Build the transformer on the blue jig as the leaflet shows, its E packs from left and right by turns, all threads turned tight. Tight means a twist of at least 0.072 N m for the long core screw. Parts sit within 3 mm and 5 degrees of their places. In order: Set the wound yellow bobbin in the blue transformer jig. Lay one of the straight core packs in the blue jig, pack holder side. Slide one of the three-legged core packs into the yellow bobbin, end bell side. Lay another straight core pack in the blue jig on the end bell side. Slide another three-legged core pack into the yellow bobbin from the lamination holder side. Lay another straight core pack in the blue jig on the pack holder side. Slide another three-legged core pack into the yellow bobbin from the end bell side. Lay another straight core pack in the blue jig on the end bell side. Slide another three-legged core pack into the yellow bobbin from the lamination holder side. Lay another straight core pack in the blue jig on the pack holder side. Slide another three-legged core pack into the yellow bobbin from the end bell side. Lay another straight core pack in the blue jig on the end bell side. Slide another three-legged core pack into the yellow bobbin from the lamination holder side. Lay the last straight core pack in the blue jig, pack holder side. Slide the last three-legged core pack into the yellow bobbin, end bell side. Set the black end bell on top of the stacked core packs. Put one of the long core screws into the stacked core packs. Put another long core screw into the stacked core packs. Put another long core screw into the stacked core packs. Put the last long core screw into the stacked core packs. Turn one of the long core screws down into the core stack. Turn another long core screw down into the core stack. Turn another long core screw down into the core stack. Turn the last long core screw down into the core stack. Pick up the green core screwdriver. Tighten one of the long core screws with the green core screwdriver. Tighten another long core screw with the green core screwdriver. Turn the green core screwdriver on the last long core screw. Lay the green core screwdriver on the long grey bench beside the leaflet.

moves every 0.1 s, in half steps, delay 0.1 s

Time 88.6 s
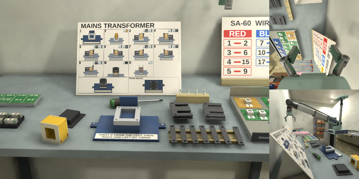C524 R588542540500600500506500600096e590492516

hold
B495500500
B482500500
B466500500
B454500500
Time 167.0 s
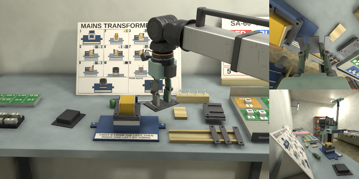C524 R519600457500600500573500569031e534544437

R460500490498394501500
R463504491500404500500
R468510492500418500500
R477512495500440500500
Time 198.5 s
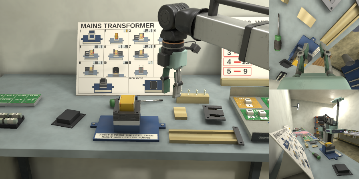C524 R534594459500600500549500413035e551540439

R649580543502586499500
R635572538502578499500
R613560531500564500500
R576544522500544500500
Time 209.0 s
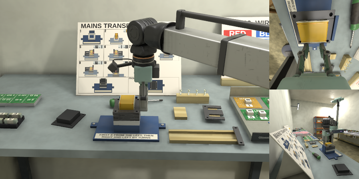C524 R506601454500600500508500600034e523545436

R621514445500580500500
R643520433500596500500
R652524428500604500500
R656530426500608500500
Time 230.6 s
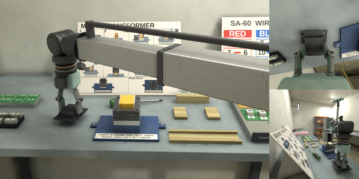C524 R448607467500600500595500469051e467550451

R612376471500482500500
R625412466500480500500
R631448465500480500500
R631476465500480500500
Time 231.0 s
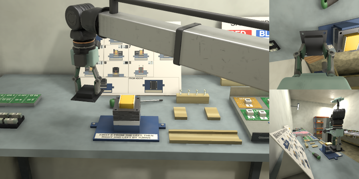C524 R467590462500600500598500480051e486535446

R628492466500480500500
R616498470499482498500
R597500474499484498500
R570502482499488498500
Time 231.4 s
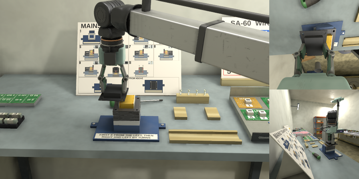C524 R485589458499600500599500489051e501534441

R548502487
R526502493500496500500
hold
hold
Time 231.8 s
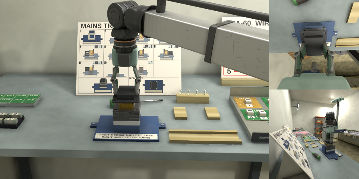C524 R493590455500600500600500494051e511535438

hold
hold
R502504504494500506500
R505508504489500513500
R506512506489500513500
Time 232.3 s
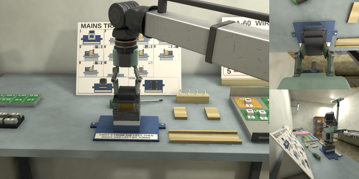C524 R493590456497600497600503494051e512535439

R504510503491500509500
R499506498496500505500
R495504496
R495504496504500495500
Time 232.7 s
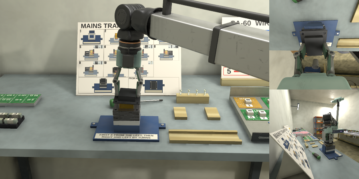C524 R494592456493600494600506494051e515536441

R495506496509500491500
R496510497512500489500
R499512498510500490500
R501516502
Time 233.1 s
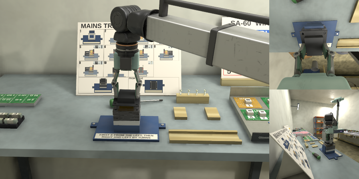C524 R493593455498600498600502494051e512537439

R501520502
R501518502
R500512500
hold
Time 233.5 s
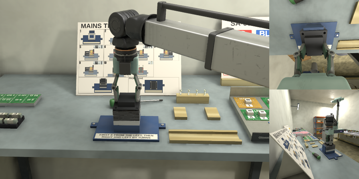C524 R493596456500600500600500494051e511540438

hold
hold
R500502500500500500510
R500502500500500500508
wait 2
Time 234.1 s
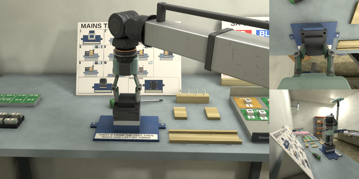C524 R493596456500600500600500494054e511540438

hold
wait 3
R503472501
R506448503500500500460
R519440514500500500460
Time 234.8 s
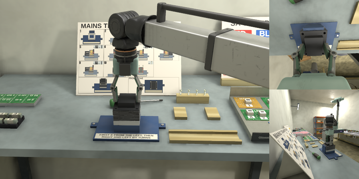C524 R493594456500600500600500494059e511538438

R533452527500498500460
R556472547500496500461
R576488563500494500500
R596504580500494500500
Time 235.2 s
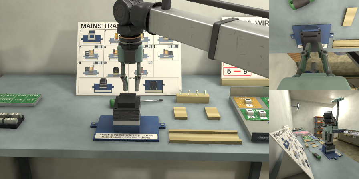C524 R498587460500600500600500495019e515532441

R610516592500494500500
R617530598500492500500
R621544600500492500500
R619558597502492499500
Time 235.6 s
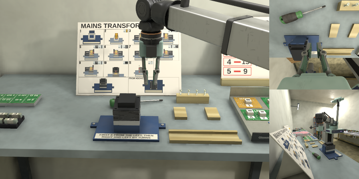C524 R515589474499600500600501498016e530534454

R614564595502494499500
R600564582502494499500
R583556568500494500500
R561542549
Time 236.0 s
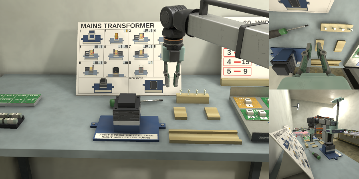C524 R534599489500600500600500503016e546543467

R541528532
R522514520
R509506509
hold
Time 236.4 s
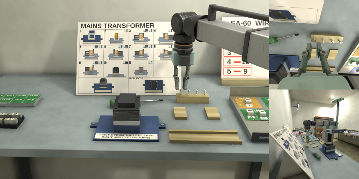C524 R542605496499600500600501504016e553548474

hold
hold
R500506500
R500512500
R500518500
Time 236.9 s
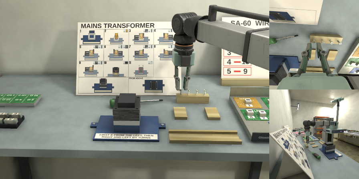C524 R542606496499600500600501504016e554549474

R500520500
hold
R500508500
hold
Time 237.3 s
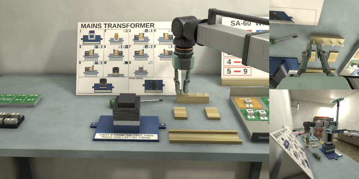C524 R542608496500600500600500504016e554551474

R500500500500500500484
hold
hold
hold
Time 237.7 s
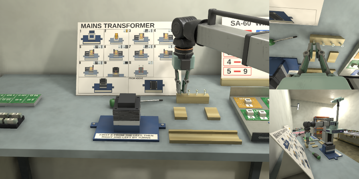C524 R542608496500600500600500504008e554551474

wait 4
R500488500
R500474500
R500452500
R499438498
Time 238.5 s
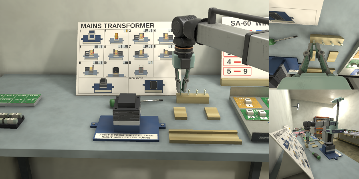C524 R542606496499600500600501504007e554548474

R490446490
R476458477
R450466454
R425460434
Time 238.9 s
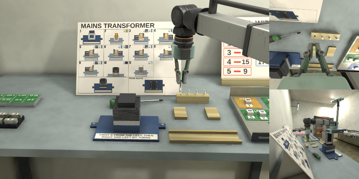C524 R540597494499600500600501504007e551541471

R408448416
R398438405
R393432401
R391432400
